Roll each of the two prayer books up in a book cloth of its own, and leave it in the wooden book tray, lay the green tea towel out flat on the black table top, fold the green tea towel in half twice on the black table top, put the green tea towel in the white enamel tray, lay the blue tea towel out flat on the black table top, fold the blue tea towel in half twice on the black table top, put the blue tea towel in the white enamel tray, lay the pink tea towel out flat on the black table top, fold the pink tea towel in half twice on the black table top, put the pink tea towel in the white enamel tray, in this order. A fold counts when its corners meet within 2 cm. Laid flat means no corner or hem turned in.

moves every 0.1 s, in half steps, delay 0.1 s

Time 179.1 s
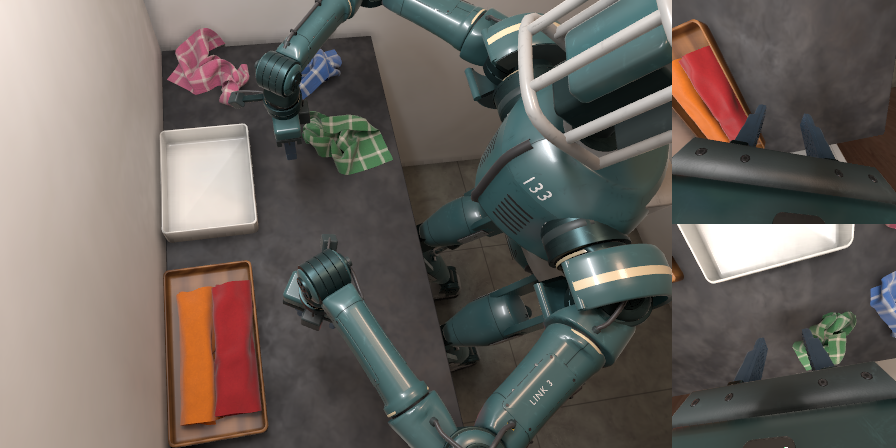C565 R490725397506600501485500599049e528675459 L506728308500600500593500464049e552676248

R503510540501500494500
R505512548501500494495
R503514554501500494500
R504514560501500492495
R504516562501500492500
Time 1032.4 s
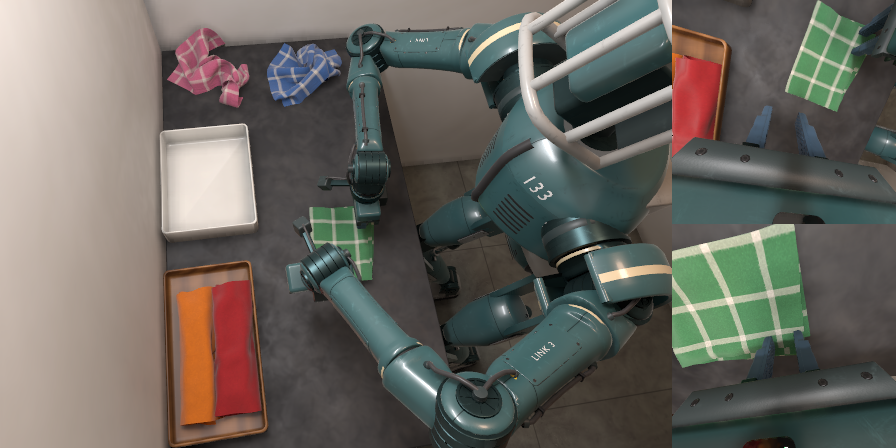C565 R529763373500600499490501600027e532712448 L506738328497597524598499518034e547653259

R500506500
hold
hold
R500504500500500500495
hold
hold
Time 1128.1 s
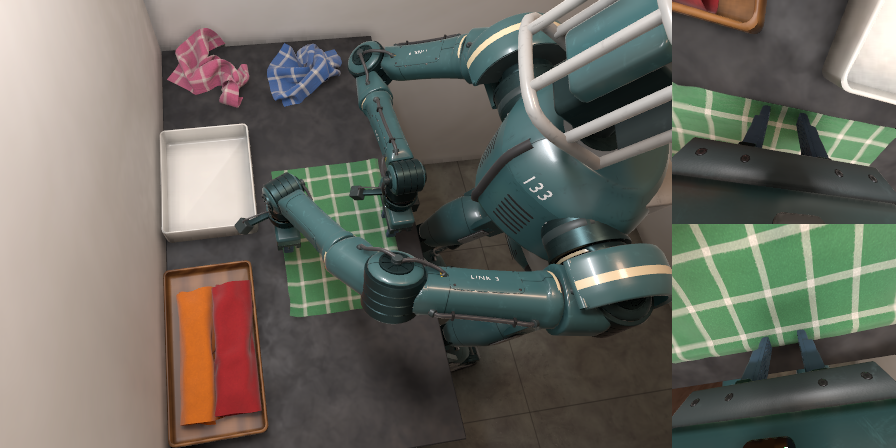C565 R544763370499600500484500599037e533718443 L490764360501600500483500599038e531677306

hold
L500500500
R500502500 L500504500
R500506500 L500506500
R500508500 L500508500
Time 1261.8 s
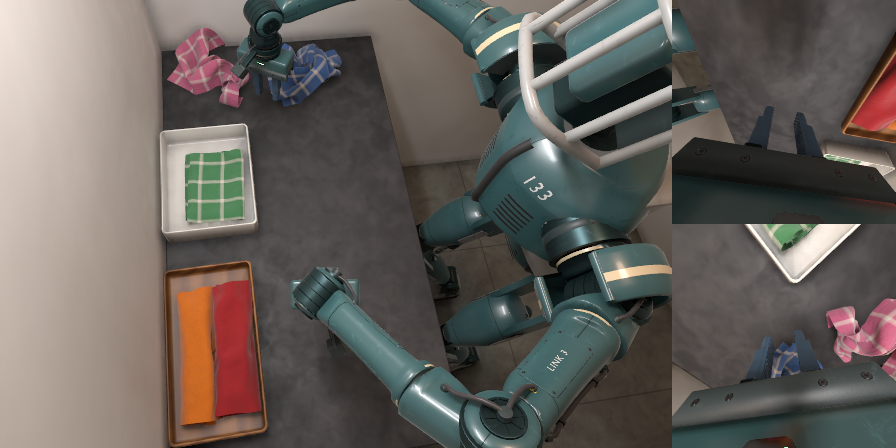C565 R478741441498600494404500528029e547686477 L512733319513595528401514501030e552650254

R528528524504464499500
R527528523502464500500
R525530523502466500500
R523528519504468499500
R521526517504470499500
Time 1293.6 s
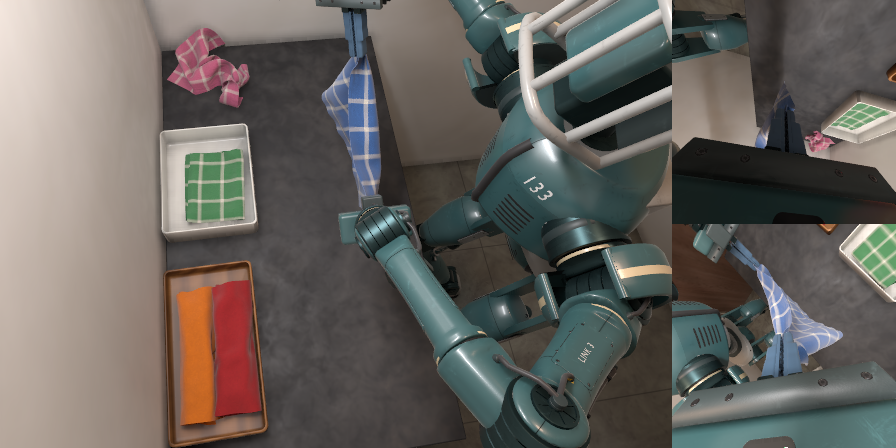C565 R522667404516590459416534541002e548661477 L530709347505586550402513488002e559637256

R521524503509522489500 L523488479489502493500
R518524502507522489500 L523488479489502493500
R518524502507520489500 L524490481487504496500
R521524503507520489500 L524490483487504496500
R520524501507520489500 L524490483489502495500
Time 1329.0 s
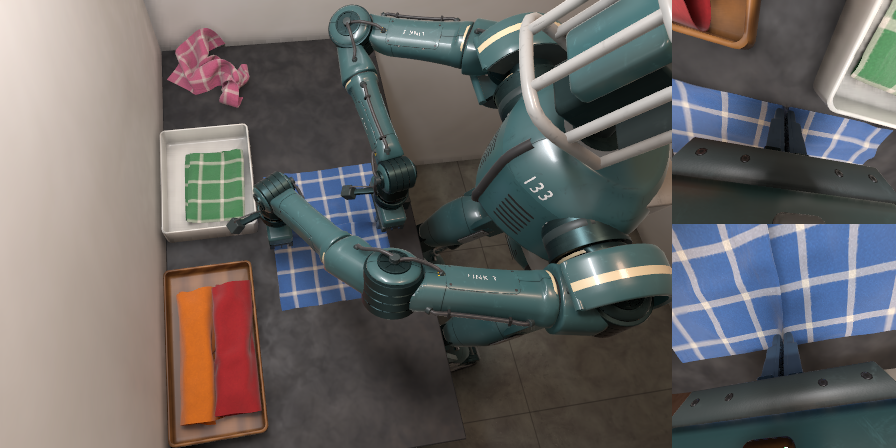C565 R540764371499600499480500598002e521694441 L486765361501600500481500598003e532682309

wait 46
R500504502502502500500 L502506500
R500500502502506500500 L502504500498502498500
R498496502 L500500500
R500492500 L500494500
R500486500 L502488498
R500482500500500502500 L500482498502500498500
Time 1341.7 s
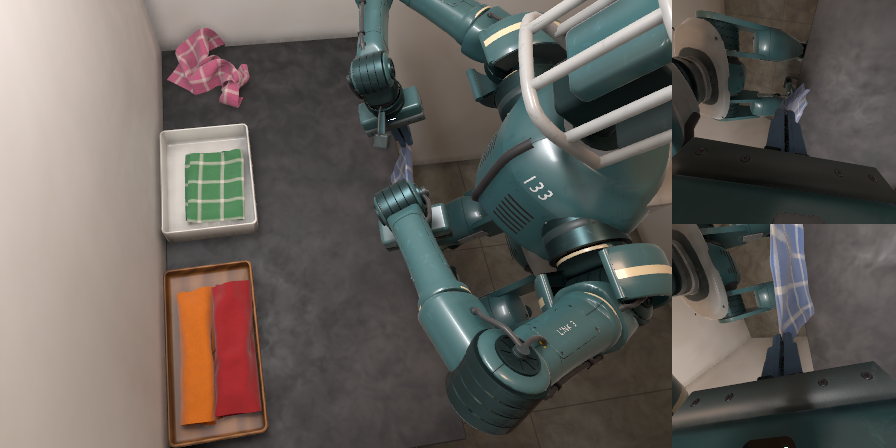C565 R551717395544590500411544489002e536678469 L559718339543590509411544489003e550636268

R545500506500496486500 L551502507500496486500e506480515
R539502507500498488500 L545502506500498488500e504482516
R535502505502498488500 L539502505503498490500e501492510
R529502504503498490500 L531502506503498490500e494504503
R523504503501498490500 L525504503501498490500
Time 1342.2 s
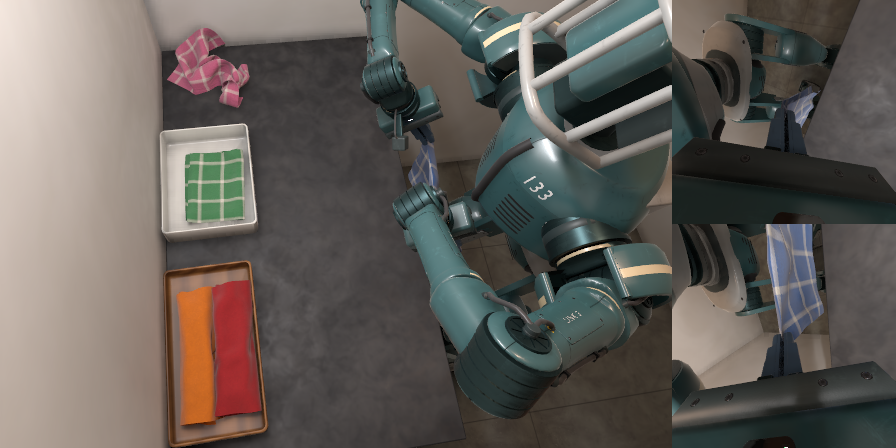C565 R562718397554584503417554488002e537679470 L571719341552584511416553487003e551633271

R517508504501500492500 L519510503501500492500
R512516502501500494500 L512516502501500494500
R510526501501500494500 L510524501501500494500
R510534501501500494500 L510534501501500494500
R508542501499500496500 L508544501501500494500
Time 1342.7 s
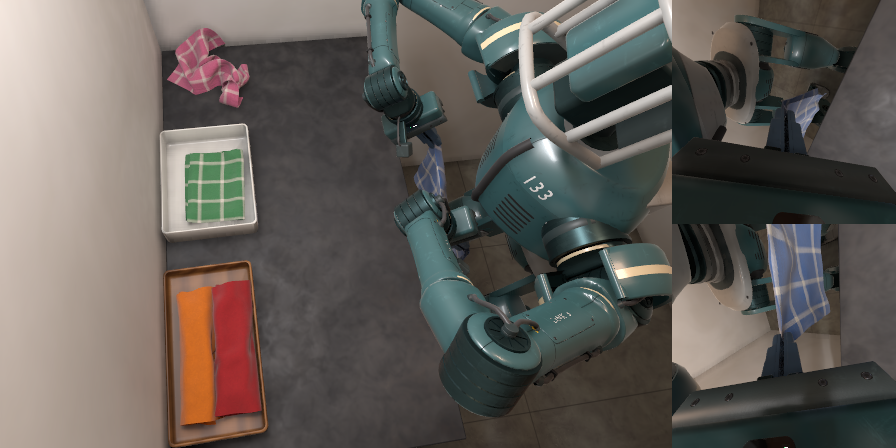C565 R566724398560580504421560488002e538683470 L575726341558580512421560488003e547637273

R508548501499500496500 L506550501501500496500
R508552501501500496500 L506552501501500496500
R506554501501500496500 L506554501499500496500
R506554501499500496500 L506554501499500496500
R506554501499500496500 L506554501501500496500
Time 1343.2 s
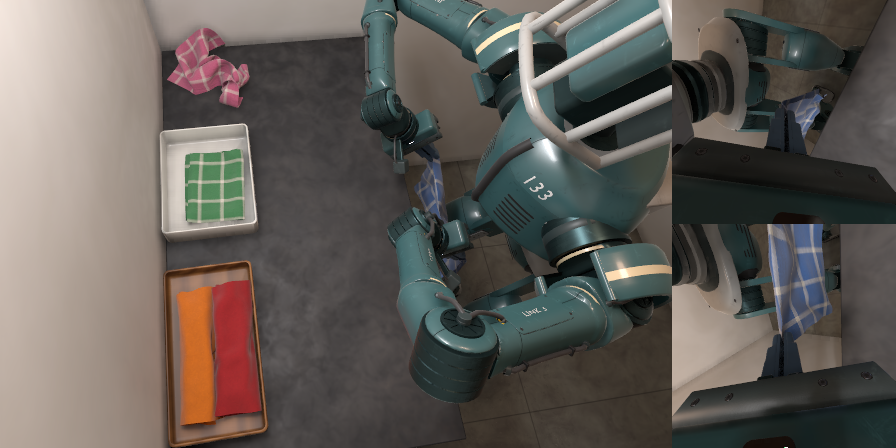C565 R567737398563578504423563488002e539690470 L577739342561578513423563488003e540647277

R504550501501500496500 L504550501501500496500
R504544501501500496500 L502544500501500496500
R502536500499500496500 L502536500499500494500
R500528500499500494500 L502530500499500494500
R498522500501500494500 L498522500501500494500
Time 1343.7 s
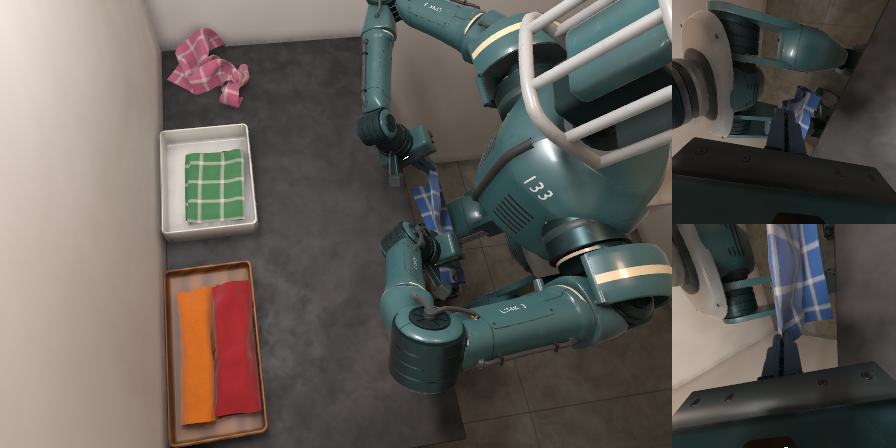C565 R568749398567574505427567489002e540696469 L578751342566574513427567489003e536657280

R496518499501500494500e493504493 L494516499501500494500
R490514497501500494500 L488514498501500494500e498532484
R484512498501500494500 L486512498501500492500e499538480
R482510498501500492500 L481510496501500492500
R479510497501500492500 L477510497501500492500
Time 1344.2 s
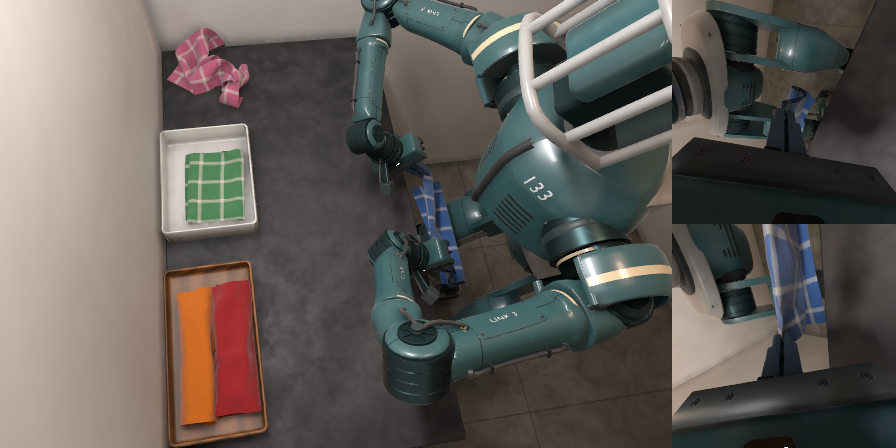C565 R565753398572570505431572489002e538698466 L574754341570570514431572490003e535666277

R475508497501500494500 L475508497501500494500
R475508495501500494500 L475508495501500494500
R473508496501500496500 L475506495
R473506498502500498500 L473506496499500496500
R471506496 L471506496
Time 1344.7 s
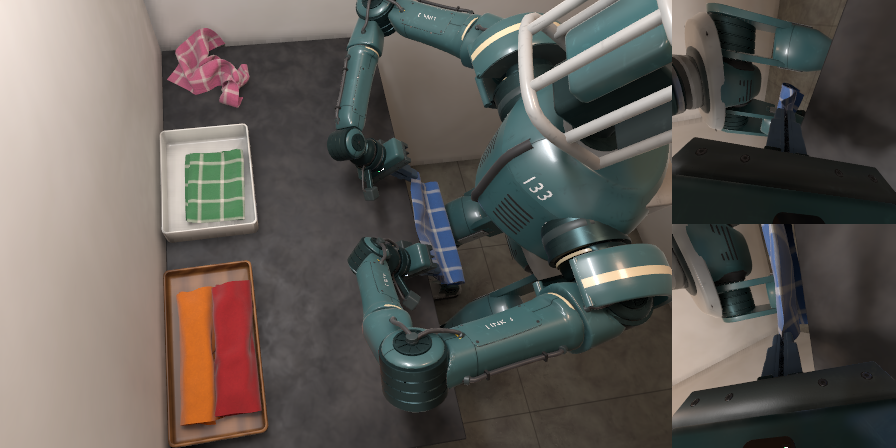C565 R558755397575566506435575490002e536699463 L567756340574566515435575490003e535670276

R469506494 L471506496
R465506495 L467506496
R463506495 L461504495
R459504496 L457504494
R455504494 L455504492
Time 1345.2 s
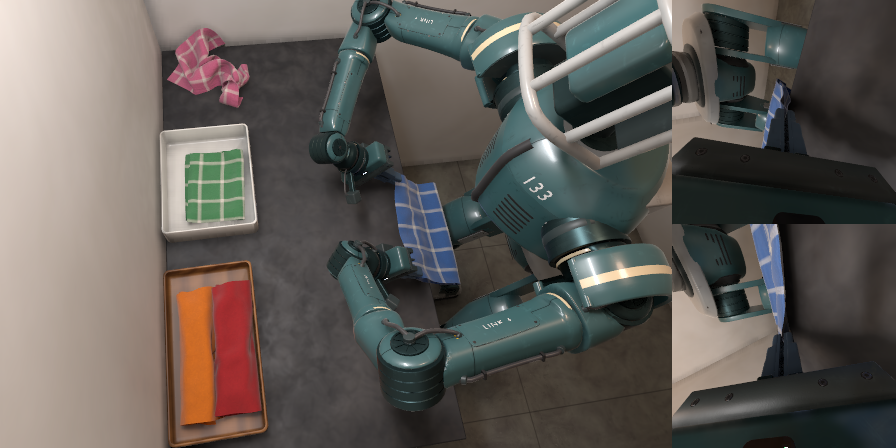C565 R548756395575566506435575490002e533700459 L557757339574566514435575490003e535672277

R451506493 L453504492
R449506493e480494474 L451504493
R449504493500500502500 L449504493500498502500
R447504493 L449504493
R447504493 L449504493
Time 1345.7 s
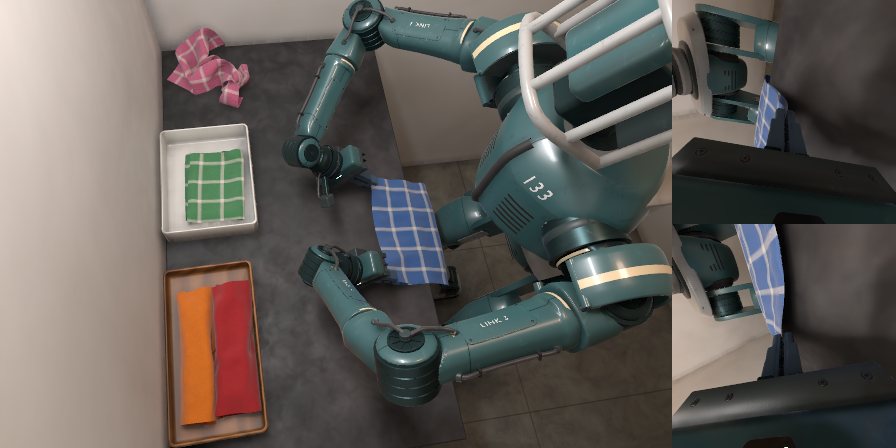C565 R534757393575566506434575490002e528699452 L544758337573566515434575490003e534675278

R446504491 L446504491
R448504491e493502481 L448504491e497524510
R451504493500500502500e484498470 L451504493e499532508
R453504494 L453504492e498528512
R453502494 L455502492
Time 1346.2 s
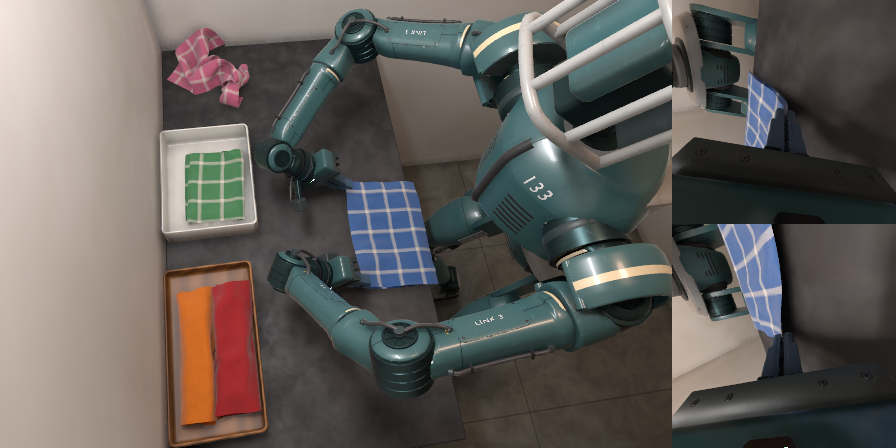C565 R519758391575566506434575490002e524699444 L529759334573566515434575490003e534681282

R457502494 L459502494498500502500
R461502493 L461502495
R467504494 L467502496
R471502496500500502500 L471502496
R475502497 L477502497
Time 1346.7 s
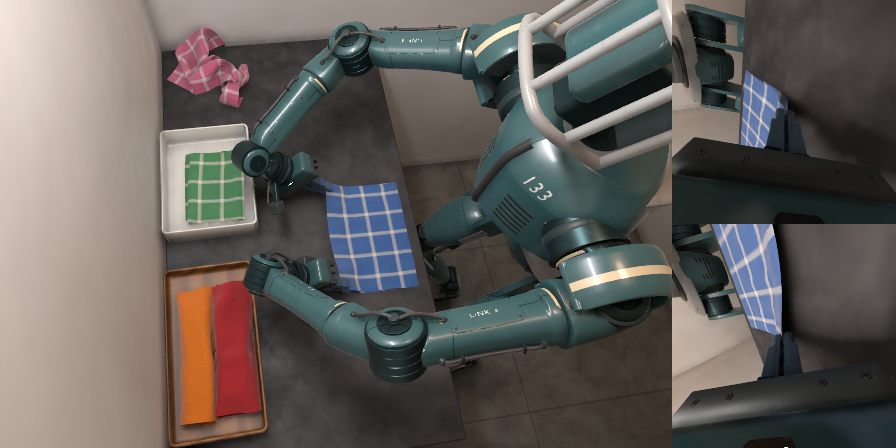C565 R510759389574567506434574490002e521700436 L519760333572567515433574490003e533684287

R482502498 L481502496
R492502499
R498500498 L498500500
hold
hold
hold
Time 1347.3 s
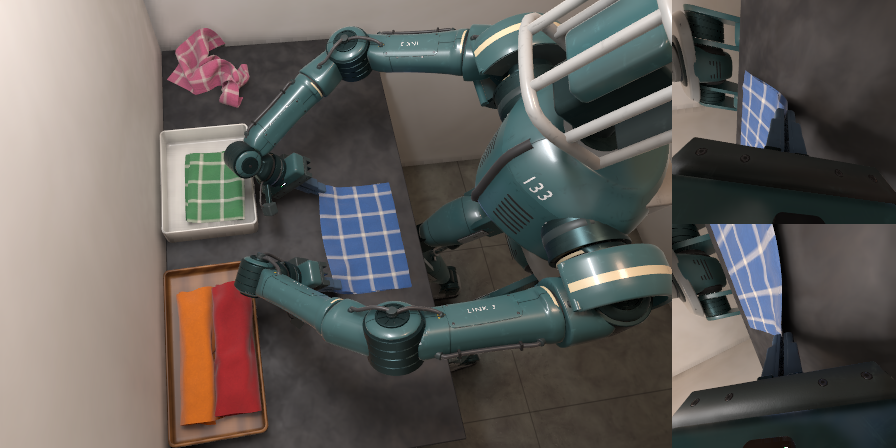C565 R508759389574567506433574490002e520700434 L517760333572567515433574490003e532685289

R498502502500498502500 L498502500
R494506503499498504500 L494506501499500504500
R492508501499500506500 L492508499499502506500
R492508499499500508500 L492508499499502508500
R494506499499500508500 L494508499499500508500
R496504499499500508506 L496506499499498508510
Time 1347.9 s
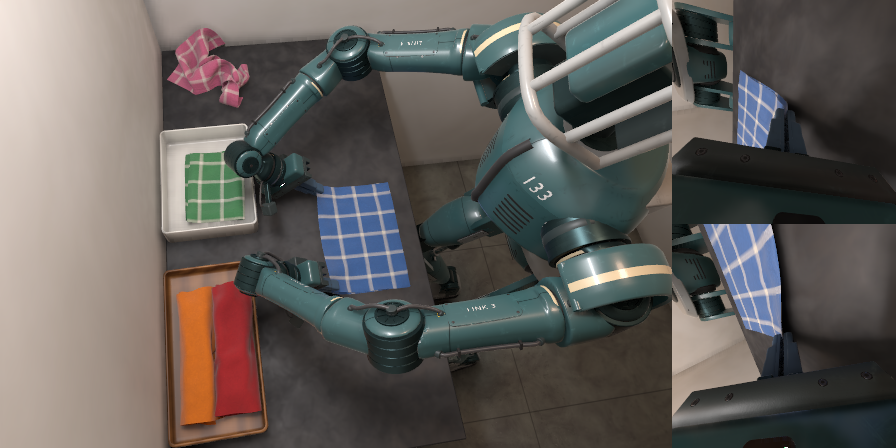C565 R506760389570571506430570489002e520699434 L516762333569571514430570490003e532685289

L498502498499500504507
R498500498498500502507 L498498500498500502505
L498498500500500502500
R500498500500500502500
R500498500 L500498500
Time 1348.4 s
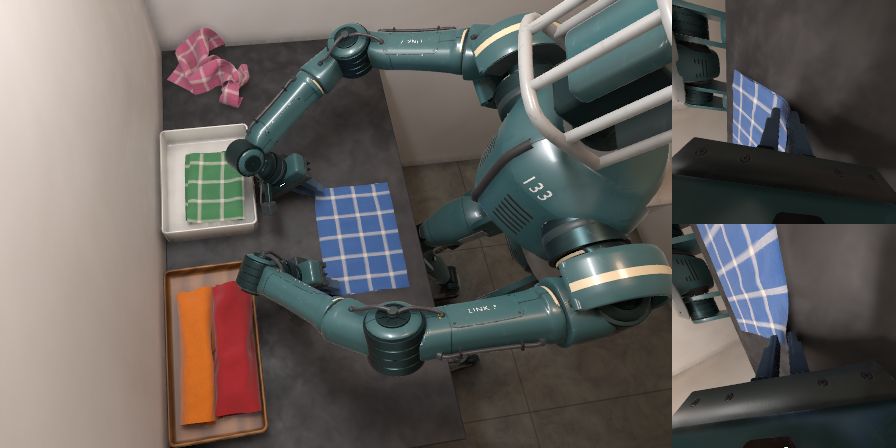C565 R506761389567574505427568489012e520699435 L515762333566574514427568489013e532684288

R498498500500500502503 L498498500500500502503
R496498501498500502500 L496496501499500504500
R494496499499500504500 L494496499499500504500
R488496500499500506500 L490496497499500504500
R484496498499500508500 L486496498499500506500
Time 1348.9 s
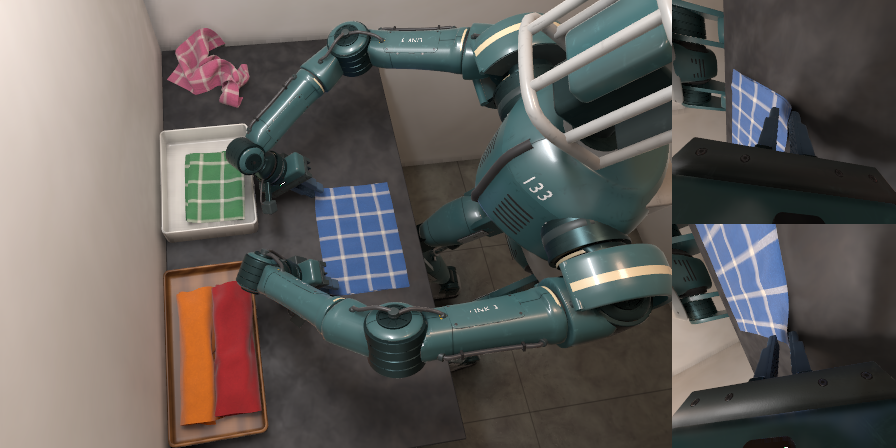C565 R504760389565576505425565488015e520698436 L514761332564576513425565489016e532682288

R484494498499500508500 L484494498499500508500
R483492496499500508500e496484499 L484492498499500510500
R486492498499500510500 L484492498499500510500
R488492498497500510503 L488492498499500510503
R492490499497500510500 L492490497498500512500
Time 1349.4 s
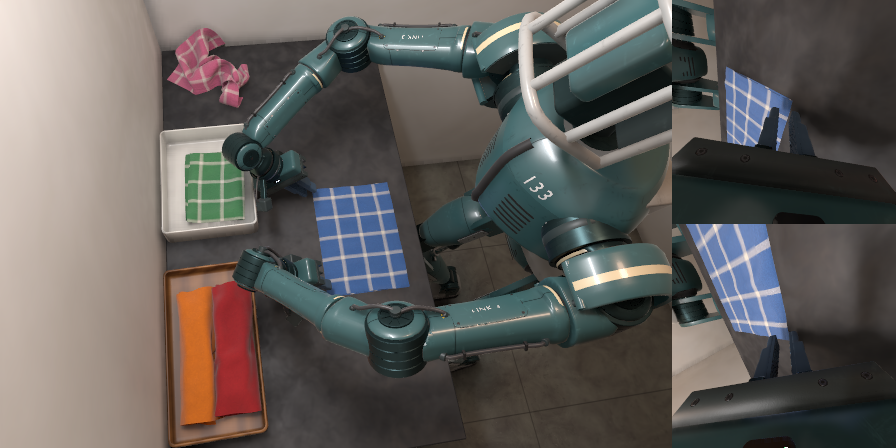C565 R500758388559581504420559488016e520695437 L510760332558581512420559488016e532678287

R496486499498502512500 L492486499498502514500
R496484499498502516500 L492482499498502514500
R496480501498502516503 L490480499498502516503
R498480500498504516500 L492480499498502516500
R500480500498504514500 L494480499498504514500
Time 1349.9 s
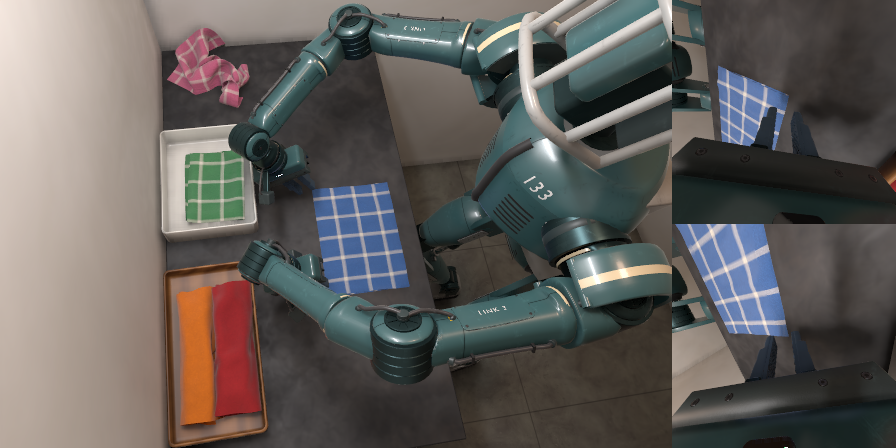C565 R499754388547588501413547488021e521691443 L507755332546588510413547488022e533670283

R500484500498502512500 L494484499498504512500
R500488498499502510504 L494488501499502510503
R506492499501506506500 L496492503503506508500
R512496500503512506500 L497494505507512507500
R516498500505516507500 L497498508509516507500
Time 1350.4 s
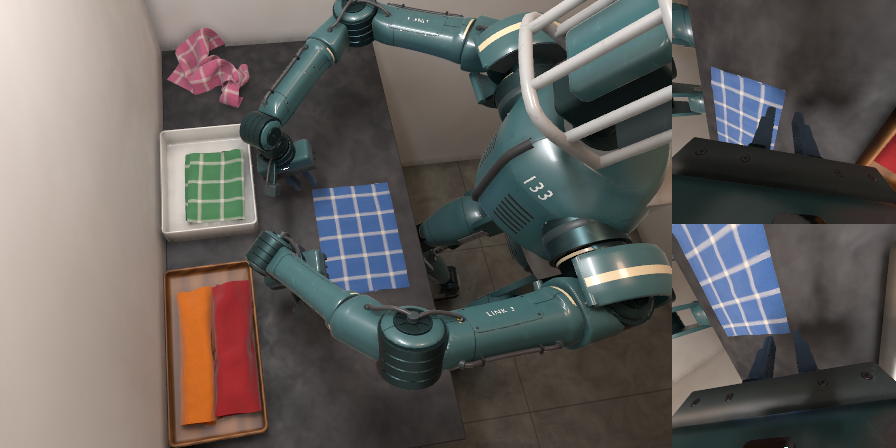C565 R500750388538593499408537494025e523689448 L506752332537593508407538494025e534665281

R520496497507520507505 L495496511511518509503
R524494499507522507500 L495496511514522510500
R526494498507524509503 L495494511514524510500
R528494498508528511500 L493496511514526512500
R530494498508528511503e511490521 L494496513514528512503
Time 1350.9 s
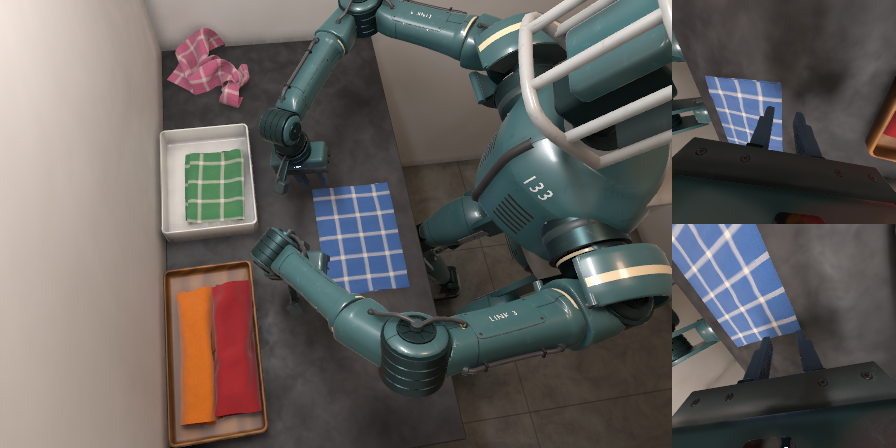C565 R507749387529596498406529516033e526688454 L505750335530595513406528518028e535665279

R530494498508530511500e508486517 L494494515512528513500
R530496498507530509503 L494496515512528514500
R530496498505530509500 L494496515512528514500
R532496496505530509500 L494496515510528513503
R530496496505528509500 L496498515508528513500
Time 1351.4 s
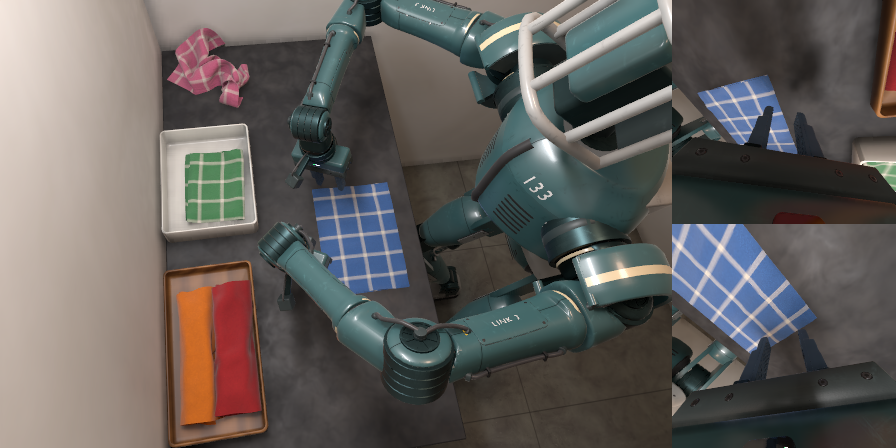C565 R514748387519598497411519541039e529686459 L503749338523596516411514543034e535665278

R527498494503526508504 L498498516506526511500
R529500492503526506500 L498500514503526510500
R531504490503528506500 L500502518503526510503
R530506486503528508500 L503506520503526510500
R532508483505528505504 L505508522501528510500
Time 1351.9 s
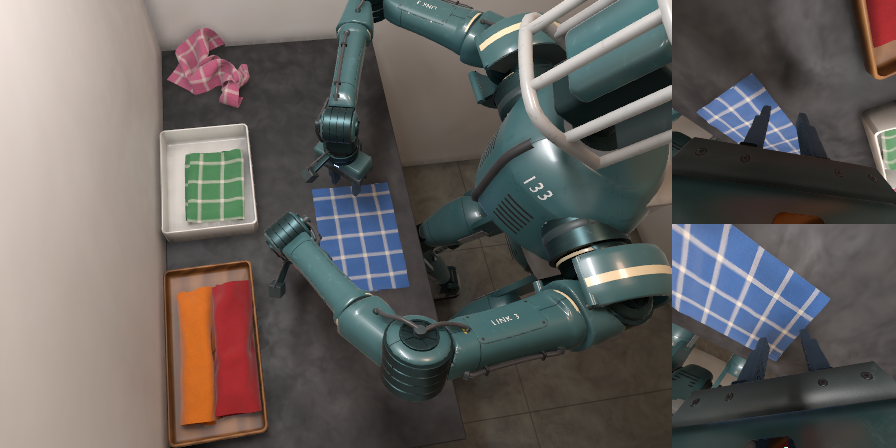C565 R522748385511599497424511564043e529687460 L503749343517597516423503564037e535665279

R533510479503530506500 L507510521499528510500
R535510477503530506500 L509512523499528510503
R535512475503530506500 L509512525497530508500
R535514473503530508504 L510514527497530508500
R534516471503530508500e482514468 L509514525497528508500
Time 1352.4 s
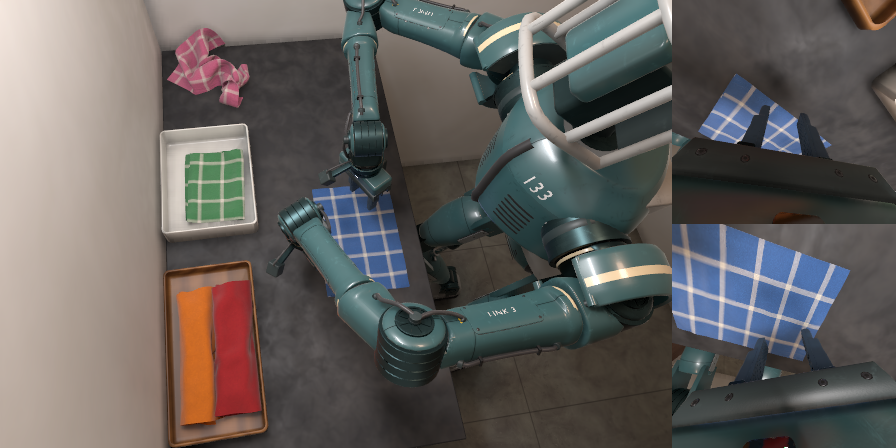C565 R532751378504600498446504584051e526691454 L505753350511599510446497584040e533666285

R536516471501528506500 L511514525497528506503
R534514471501528506500 L511514525495528507500
R533514473501526504503 L513514522495526505500
R529514474501524504500 L513514520497524505500
R527514476501522504500 L511514521497522505500
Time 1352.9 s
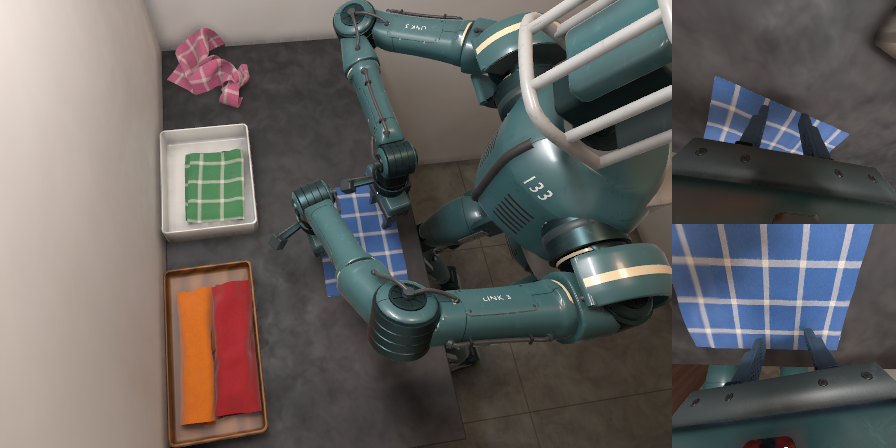C565 R541755371499600498467501594054e523697443 L508756356508600504467498595043e532667293

R523514479501520504500 L509512519497518505500
R520512483499516504500 L508510517496516503503
R516508486499514504500 L506508511498514502500
R513504490500510502500 L505506509498510502500
R507502493500506500500
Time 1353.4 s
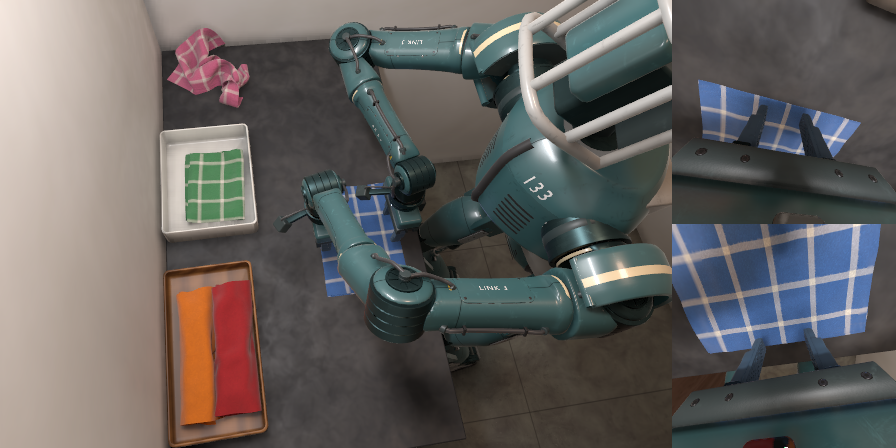C565 R546758366494600499482500598054e522702436 L510759360505600501483500599046e531668298

R502502498500502500500 L500500502500502500500
hold
hold
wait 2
R500502500 L502502500
R500504500 L502506500
